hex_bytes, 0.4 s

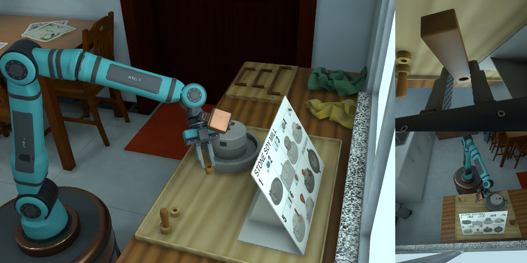R -26 864 1099, 17 79 -59, 96 0 27, 23. Camera 1759, -4 56 83, 100 7 0

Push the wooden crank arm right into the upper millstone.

8D68F8762AF77F6BCFFFF
